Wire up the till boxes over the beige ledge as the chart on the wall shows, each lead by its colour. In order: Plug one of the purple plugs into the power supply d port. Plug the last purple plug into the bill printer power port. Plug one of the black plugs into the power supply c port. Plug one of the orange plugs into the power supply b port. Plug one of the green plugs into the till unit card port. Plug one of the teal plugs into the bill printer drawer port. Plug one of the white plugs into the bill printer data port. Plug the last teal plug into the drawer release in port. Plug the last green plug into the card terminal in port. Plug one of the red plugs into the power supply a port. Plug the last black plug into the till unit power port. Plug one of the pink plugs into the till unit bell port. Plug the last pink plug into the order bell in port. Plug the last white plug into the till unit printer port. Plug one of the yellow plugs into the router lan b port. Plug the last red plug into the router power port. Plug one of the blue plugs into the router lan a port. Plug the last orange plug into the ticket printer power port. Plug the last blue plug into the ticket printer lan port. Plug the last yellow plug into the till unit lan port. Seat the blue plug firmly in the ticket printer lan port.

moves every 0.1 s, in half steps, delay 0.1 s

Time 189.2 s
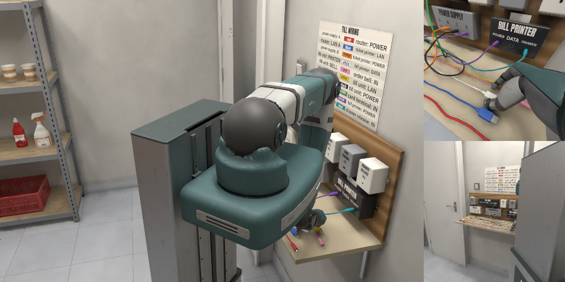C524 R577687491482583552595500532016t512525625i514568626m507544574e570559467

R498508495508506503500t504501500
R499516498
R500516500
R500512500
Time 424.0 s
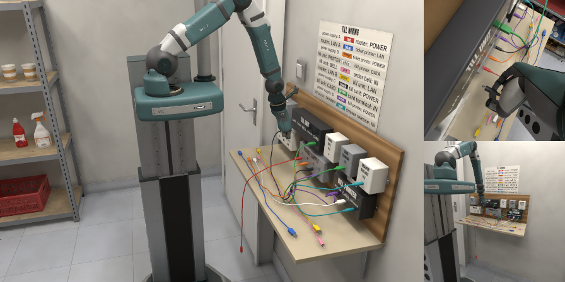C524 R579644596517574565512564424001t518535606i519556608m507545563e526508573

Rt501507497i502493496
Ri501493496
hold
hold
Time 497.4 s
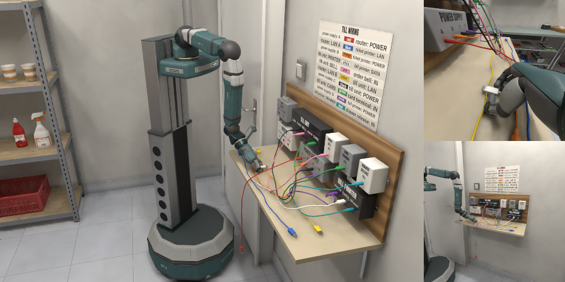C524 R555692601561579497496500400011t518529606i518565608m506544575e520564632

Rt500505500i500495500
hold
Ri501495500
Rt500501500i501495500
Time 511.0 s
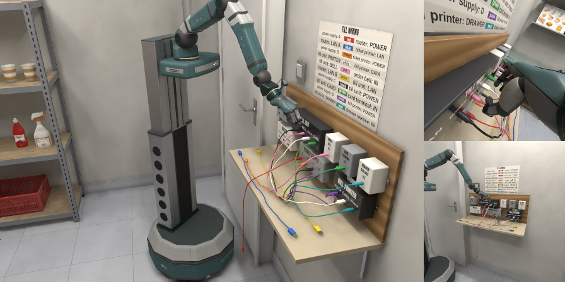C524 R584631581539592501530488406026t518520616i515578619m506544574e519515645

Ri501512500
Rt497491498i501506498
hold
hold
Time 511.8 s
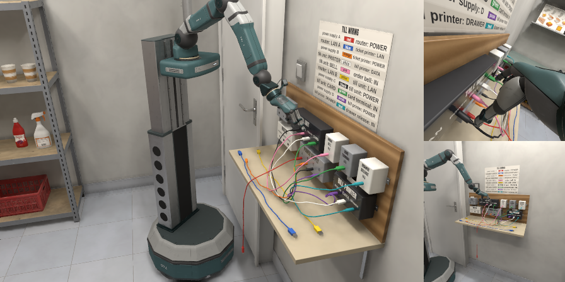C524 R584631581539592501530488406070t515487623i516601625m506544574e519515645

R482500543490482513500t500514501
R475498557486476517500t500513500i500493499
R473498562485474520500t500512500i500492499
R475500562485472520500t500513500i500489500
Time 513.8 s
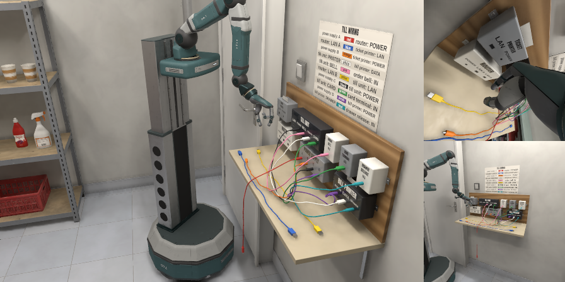C524 R560651633498592461598494481013t515527625i515566625m507544574e529515657

R485600535492484506500
R486592532492484506500
R488580527493486505500
R493552518495490504500
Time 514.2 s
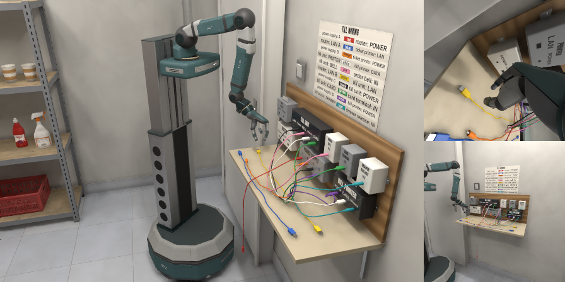C524 R556672639499589455600498494013t515527625i515566625m507544574e538537654

hold
R499502503
hold
hold
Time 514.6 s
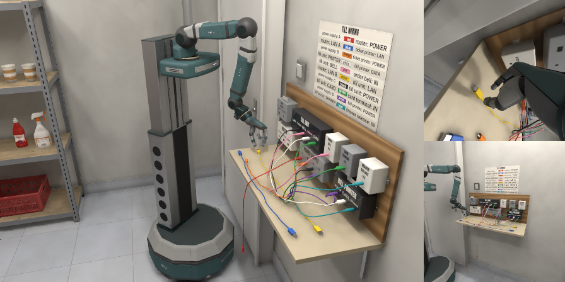C524 R555679642499588453600500498013t515527625i515566625m507544574e540544655

R500510500
R500528500
R500534500497498499500
R500530500
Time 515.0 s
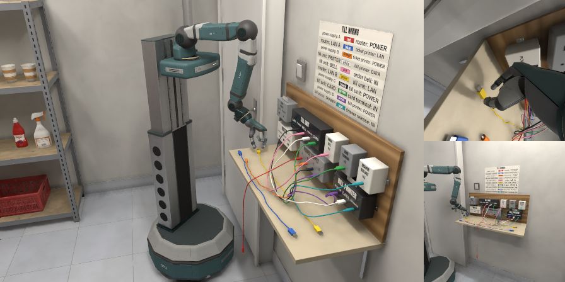C524 R555683642499588453600500498013t515527625i515566625m507544574e540547655

R500524500
R498518501
R498512501
hold
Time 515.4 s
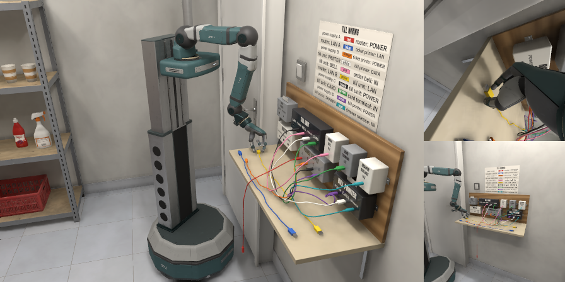C524 R555688642500588452600500499013t515527625i515566625m507544574e541553654

hold
R502502499t500506500i500495500
hold
Rt501506500i501494500
Rt501506500i501494500
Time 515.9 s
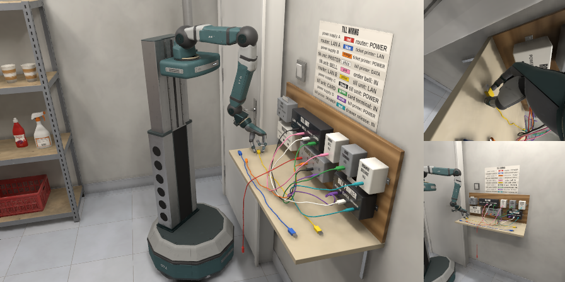C524 R555688642500588452600500499009t514530625i515564626m507544574e541553654

Rt501505500i501493500
Rt501501500
Rt501504499i501493498m500500499
Rm500500497
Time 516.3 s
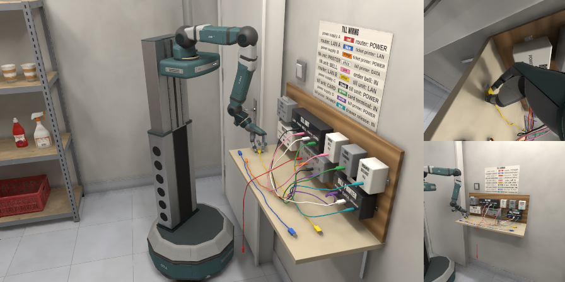C524 R555688642500588452600499499004t515534625i515562627m507544574e541553654

Rt500508498i501492498
Rm500500497
Rm500500497
hold
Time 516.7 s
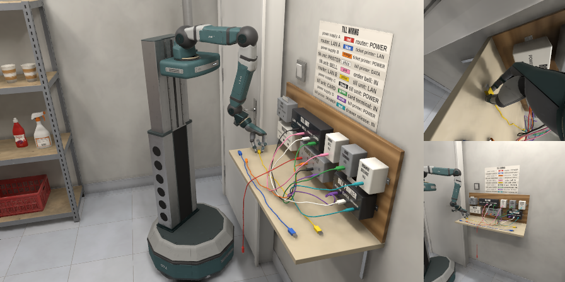C524 R555688642500588452600499499003t514534625i515561627m507544571e541553654

R497502499504504500500
R498502496513514501500
R500502496522522499500
R499502494525528498500
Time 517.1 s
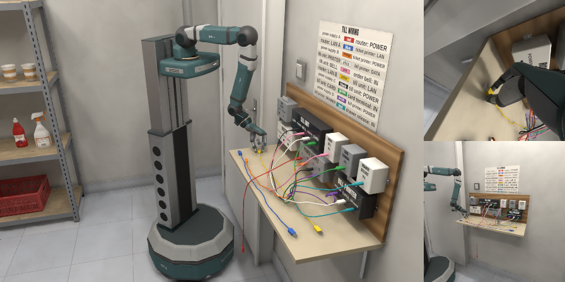C524 R555688642498590456600499495003t514534625i515561627m507544569e541552654

R499502494525530498500
R499502494524530496500
R498502495524530496500
R498502495522530495500t502507499m500500499
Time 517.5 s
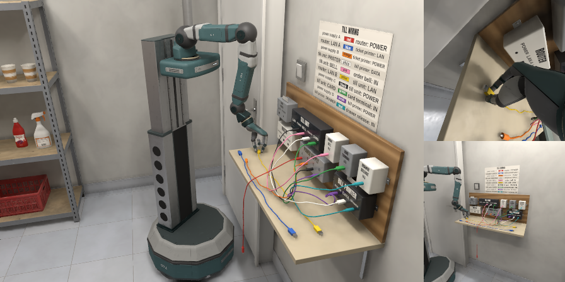C524 R556687641494597476596499471003t514534625i515560627m507544569e539548652

R498502495521530493500
R495504493520532491500
R495504493519532489500
R496504495519532489500
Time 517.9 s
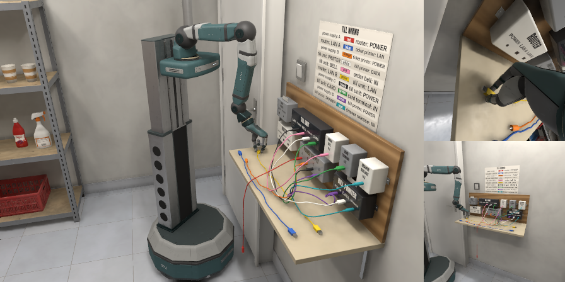C524 R555687641496600492587499451003t513534625i515560627m507544569e538547651

R496504495519532489500
R496504495517532488500t504507498
R494504496516532486500
R494504496515532485500
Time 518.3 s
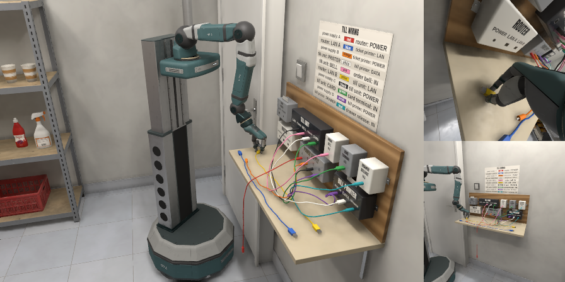C524 R555688641504600504575500434004t513534625i515560627m507544569e537548649

R495502498515530485500
R495502498514530483500
R493504499513530481500
R493504499513530479500
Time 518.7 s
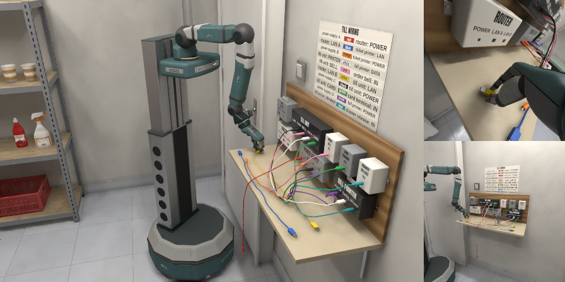C524 R555688641517598512559500419004t514534625i515560627m507544569e536550648

R494504501513530479500
R494506501512528477500
R494506501511528475500
R494506501510526474500
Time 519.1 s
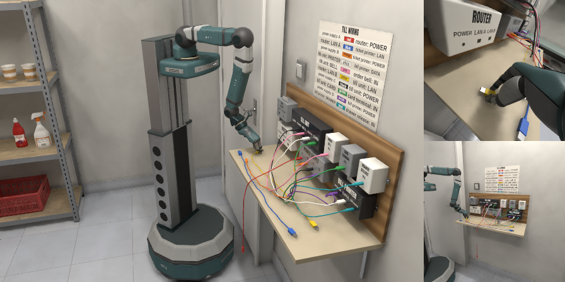C524 R555687641535592515540500408003t515534625i515560627m507544569e535554647

R494508501508524473500
R494508501507524471500
R494508501507522471500
R494508501506520469500
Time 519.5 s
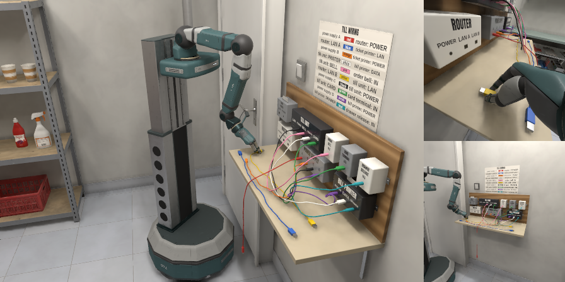C524 R554688641556582512522499403003t516534625i515560627m507544569e535562646

R495508502505520467500
R495508502505518467500
R496508502504514470500
hold
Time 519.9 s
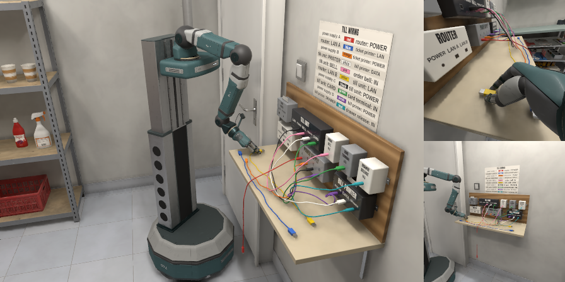C524 R554688641577564505507500400004t516534625i515560627m507544569e533575647

R498504501
hold
R500502500500500500500t499507498
hold
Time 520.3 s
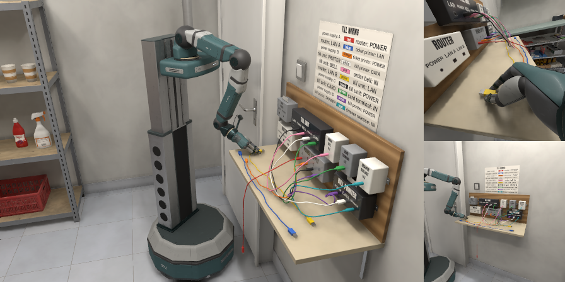C524 R554688641580560504505500400004t516534625i515560627m507544569e533577647

Rt500511497i502490497
Rt501518494i503482494m500500499
Rt502526490i505475489m500500498
Rt501527489i504474488m500500497
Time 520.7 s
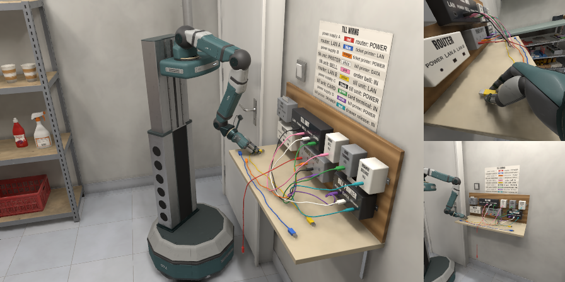C524 R554688641580560504505500400003t516534625i516560626m507544568e533577647

R500498500m500500497
R500484500i505475489m500500497
R501468493500502500500t501522492i502479491m500500497
R507460475502504504500t503515495i501486495m500501498
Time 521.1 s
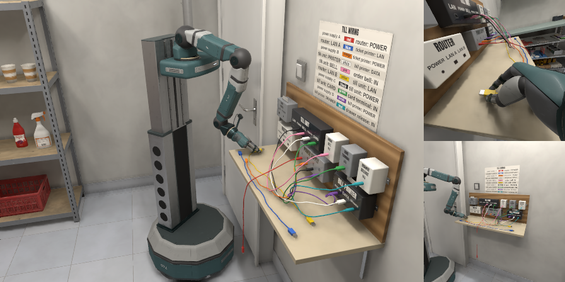C524 R554685640580560504505500400002t514535625i515559626m507544564e533573646

R515458456502504505500t503513496i502487496
R525458438502506505500t503514496
R535460430503506507500
R539460426503504507500t501514496
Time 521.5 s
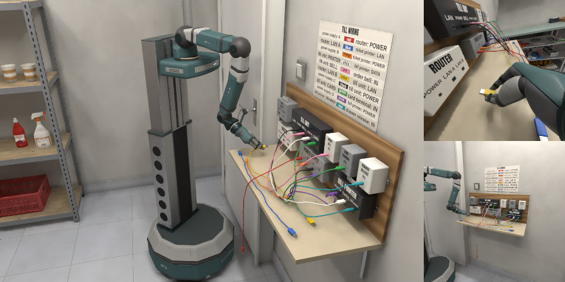C524 R558677630578563502501502400003t515534625i515560626m507545563e532563643

R544462430501502508500
R552470449501498508500
R556480469502494505500
R551492491502494504500
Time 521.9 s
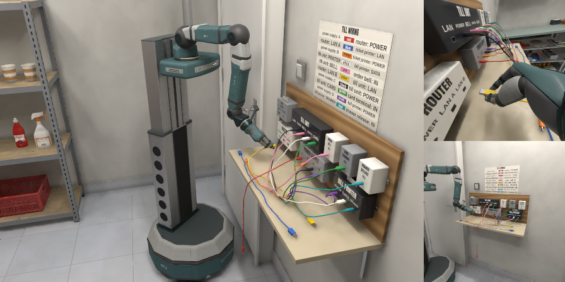C524 R570670618574567504502504400003t515534625i515560626m507545563e531548642

R538498501501494502500
R519498503
hold
hold
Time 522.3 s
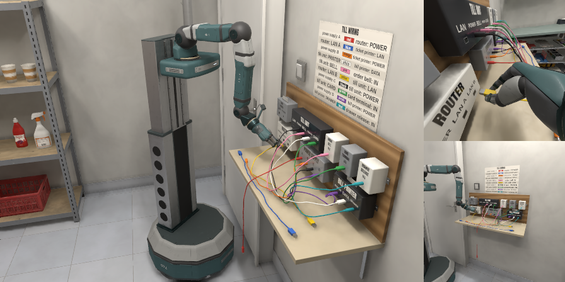C524 R575670618573568506505504400003t515534625i515560626m507545563e532547644

R508498503494492507500
R517498503490486513500
R517498503493488510500t500512496i502487496
R512500503i502488496
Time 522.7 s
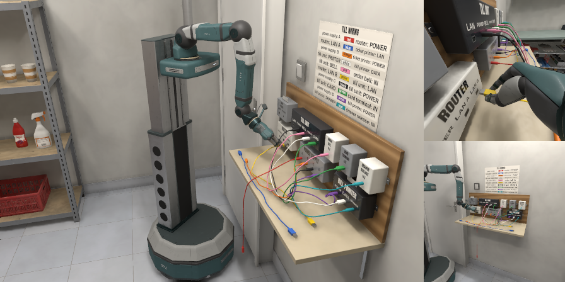C524 R577670618569572508511501401003t515534625i515560626m507545563e533546645

R508500503501498502500
R507500501t501511497
R507498501500498500500i502489497
R507498501
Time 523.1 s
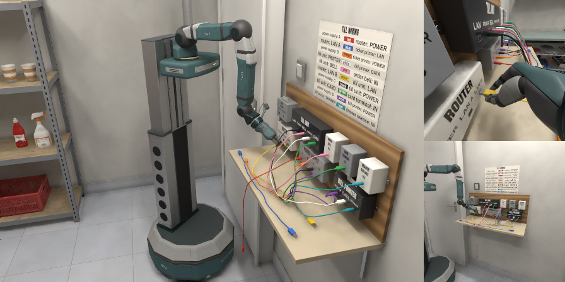C524 R579670619568573509512501401004t515534625i515560626m507545563e533545646

R507500501
R507500501t501512496i502487496
Rt501514496i502485495
Rt502516495i503483494
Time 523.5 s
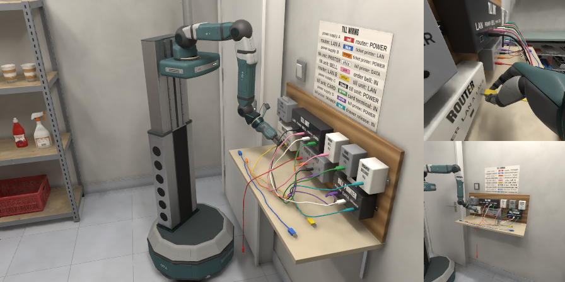C524 R580669619568573509513501401003t514535625i516560627m507545563e534545646

Rt502517494i503481493
Rt503519493i504480492
R505500502t503523491i504476490
Rt505534484i507465482m500500501
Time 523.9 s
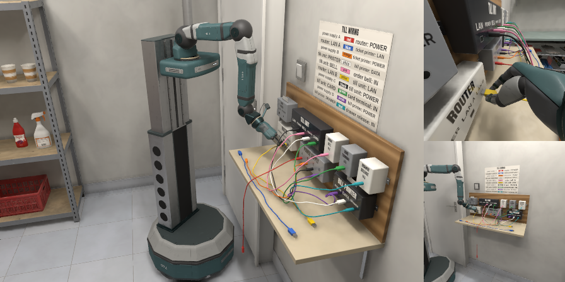C524 R580669619568573509513501401002t514535625i517560626m507545563e534545646

R508500503t505537481i505461478
R511500504t506537481i505460477m499500500
R511502504499498498500m500500499
R510502502i508461478
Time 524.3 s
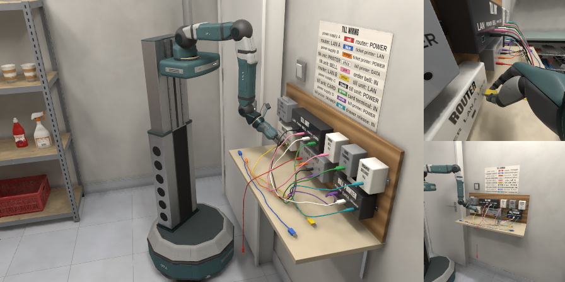C524 R581669619568573510513501401001t513536624i516560626m506545563e534545646

R510502502502500499500
R512502503
R512502503
hold
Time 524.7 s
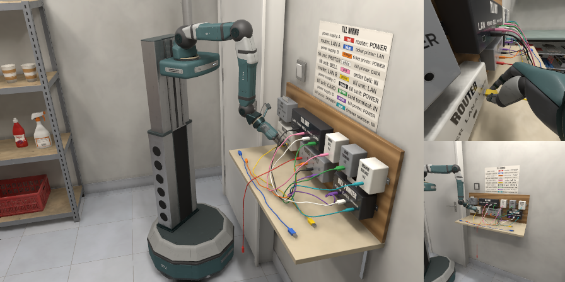C524 R581670619568573510513502401001t512537624i515560626m507545563e534545647

hold
R512502503501500497500t510538480i509460477
R515502504503500497500
R518502505503500497500
R515502504503500497500
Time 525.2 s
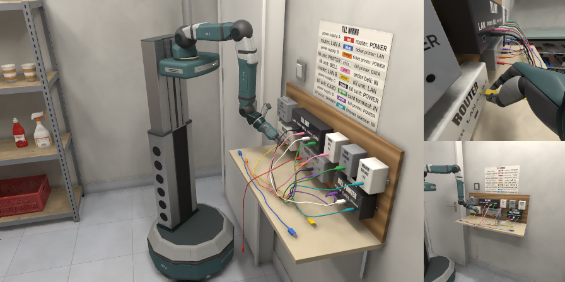C524 R582669620569571511512503401001t513537624i515560626m507545563e535546647

Rt507538480
hold
hold
R503502501500500500500t507535482i508462479
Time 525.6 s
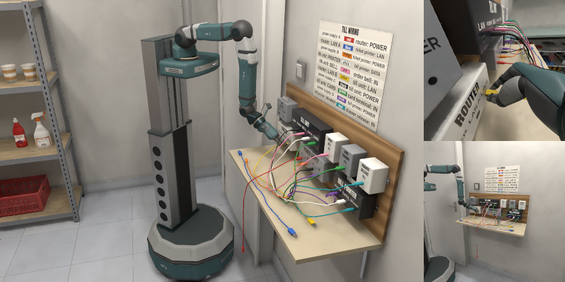C524 R582669620570571511512504401001t512537624i515560626m507545563e535546647

R496500500t507533483i507464481
R496500500500500500500t506532484i507466482
R496500502t506532485i507466483
Rt505529488i506470486
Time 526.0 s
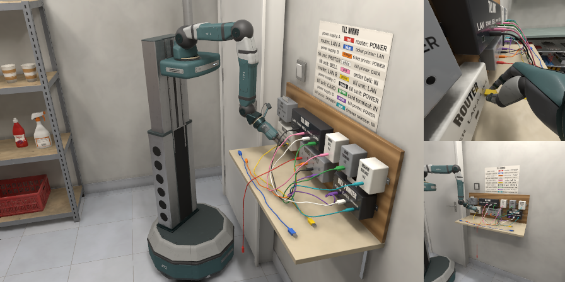C524 R582669620570571510511503401002t514536624i516560626m507545563e534545647

R498500501500500500500i506469485
Rt504530486i506468485
Rt502519493i503480493
Rt500504499i500497499
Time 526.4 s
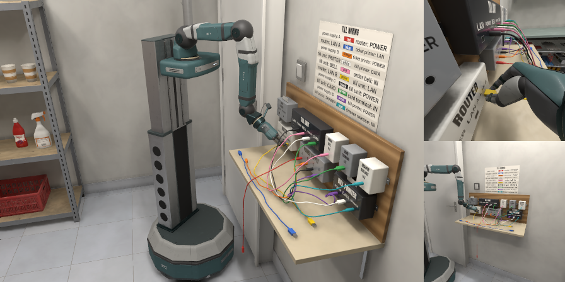C524 R582669619570571510511503401003t514535625i515560626m507545563e534546647

Rt500498500i500502500
R499500503t500497500i500504500
Rt500493499i499507499m500500502
R498500501t501489499i500510498
Rt501492500i500507499m500499507
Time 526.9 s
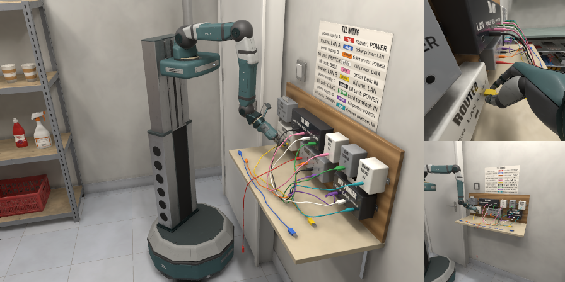C524 R581669620570571510511504401008t514531625i515564626m507545563e534545647

Rt501496500i500502500m499498508
Rm499499508
hold
R496494500
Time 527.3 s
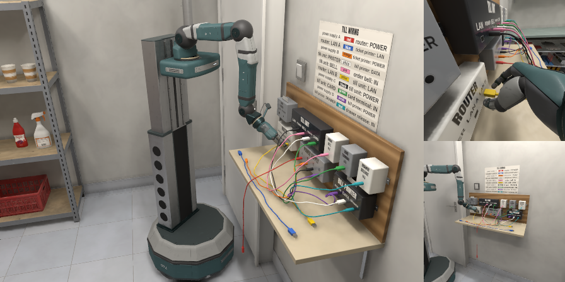C524 R581669620570571510511503401018t515524624i515570625m506543571e534545647

R481480497500502500500m500500501
R467470499495500502500m500500501
R461474506487492510500
R460484513480486515500
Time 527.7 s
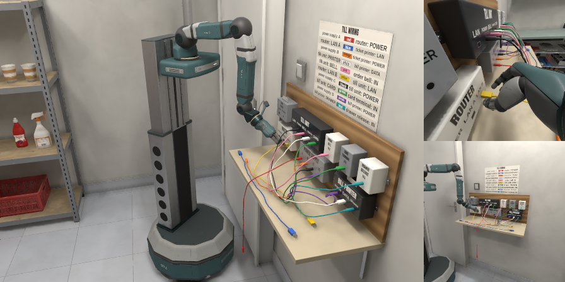C524 R577666619569572509510502401018t515524624i515570625m506543574e533542646

R456494524477482517500
R452498530475480518500
R449500533476480519500
R449500533476480519500
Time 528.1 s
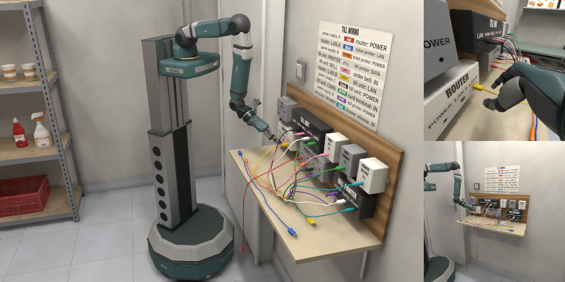C524 R567664624559581504523488404018t515524624i515570625m506543574e531539645

R448502536476480519500
R448502536476482519500
R448500536475482518500
R448502536476482519500
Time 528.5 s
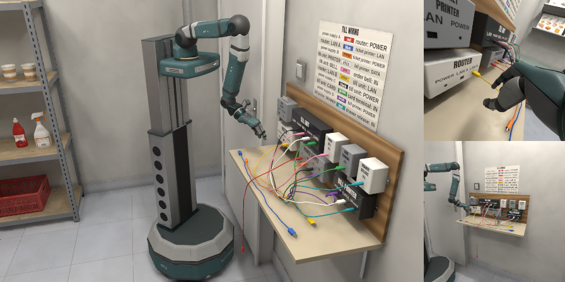C524 R555664631546588496540475412018t515524624i515570625m506543574e531540644

R448502536476482519500
R449502533476482519500
R451502533476482519500
R456502533476482519500
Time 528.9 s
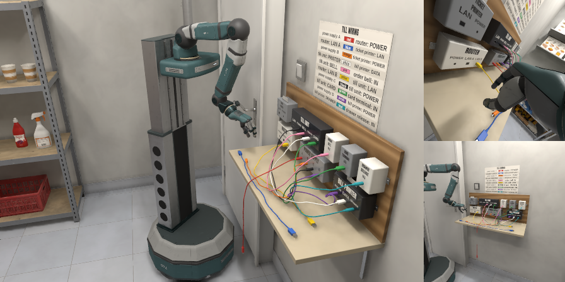C524 R544665638535592484555466424018t515524624i515570625m506543574e530544643

R464502527476480519500
R476502519481484517500
R489502509491492509500
R496500502
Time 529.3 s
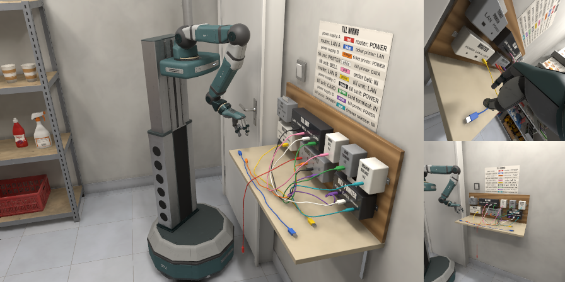C524 R535665643525593473570463439018t515524624i515570625m506543574e531549642

R500500500
R500500500500500500500
hold
Rt500494502i500508502
Rt500482502i500520502
Rt500471500i500528499
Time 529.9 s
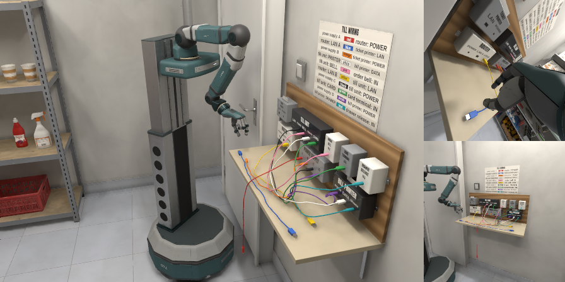C524 R535665643524593472571463440020t515522625i515572626m506543574e531550642

Rt500471497i500526496
hold
hold
hold
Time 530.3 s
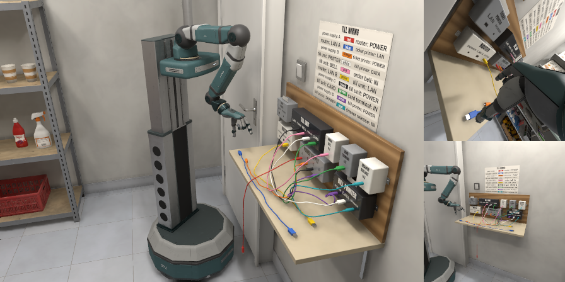C524 R535665643524593472571463440067t515491624i515603624m506543574e531550642

hold
hold
hold
B492500500
B479500500
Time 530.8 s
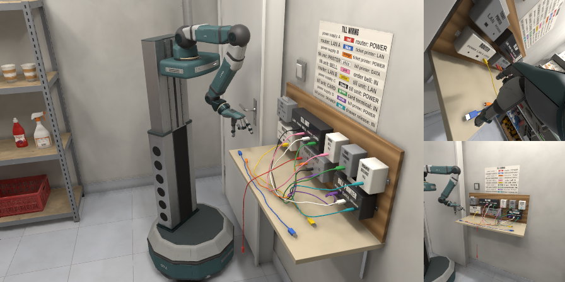C524 R534665643524593472571463440071t515488623i515605624m506543574e530550643

B464500500
B453500501
B445500501
B441500501
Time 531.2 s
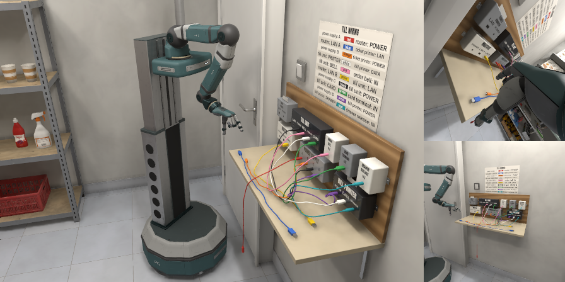C524 R518665654524593472571463440071t515488623i515605624m506543574e515549653

B442500500
B447500500
B457500500
B470500500
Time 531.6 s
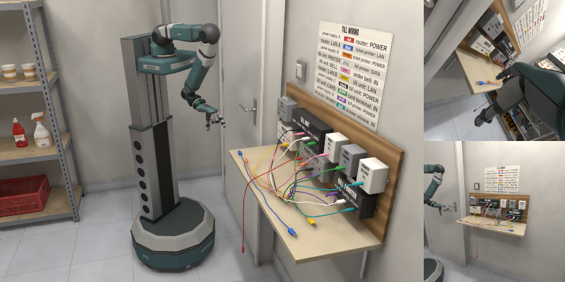C524 R501665666525593472571463440071t515488623i515605624m506543574e499550664

B484500500
hold
hold
hold
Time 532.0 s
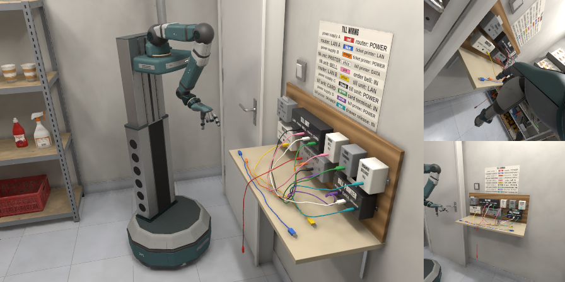C524 R496665670525593472571463440071t515488623i515605624m506543574e492550669

hold
hold
hold
hold
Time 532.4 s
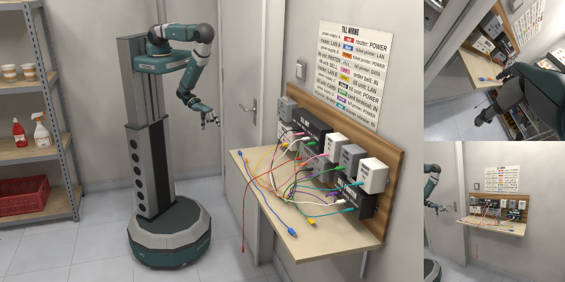C524 R496665670524593472571463440071t515488623i515605624m506543574e493550669

hold
hold
hold
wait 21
R502498475493500505500t500506501i500495501
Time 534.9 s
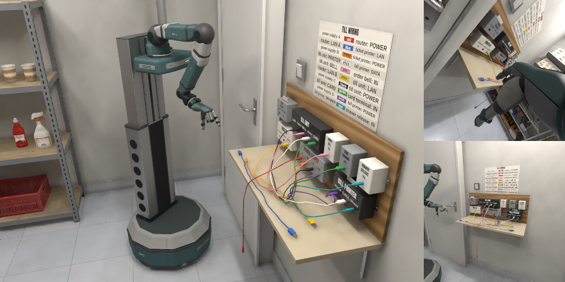C524 R496665670524593472571463440071t515488623i515605624m506543574e492550669

R504494450487498510500t500516501i500482498
R506492430483498516500t500516499i500483497
R507492416480496520500t500512494i500485489
R507490412478496520500t500511487i501488485
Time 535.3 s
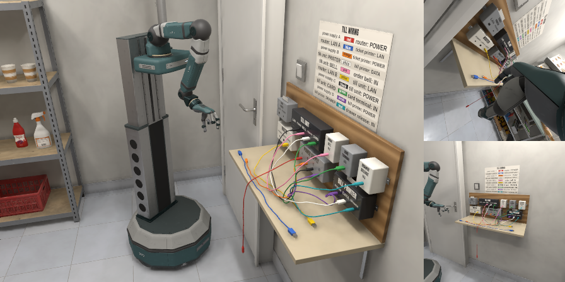C524 R497664658517591463575464444047t515504623i515587622m506543574e489545666

R507490412478496520500t501510485i501489488
R506490410479494522500t501511488i501490494
R506490410479494522500t501509495i500499500
R507490412479492522500t500505497i500498498m500500499
